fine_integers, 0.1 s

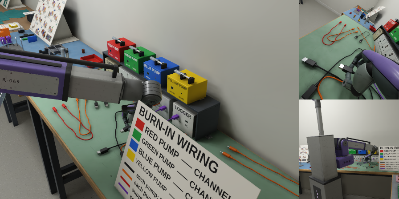R 580 56 847, -12 -10 -99, -29 96 -6, 0, tips 18 34 105, 19 60 104, 7 32 69, -8 29 64, -17 31 56. Base. Camera 483 -861 1530, 16 84 -51, 98 -20 -1
57963,5607,84721,4339,-29761,1274,0,1815,3443,10451,1860,5978,10439,665,3211,6950,-789,2897,6363,-1706,3111,5566,0,0,0

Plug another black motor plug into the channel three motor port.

58251,7206,85038,1594,-30047,1083,43,1866,4340,9860,2061,4957,9904,660,3213,6941,-832,2846,6199,-1668,3099,5577,10,2,-1
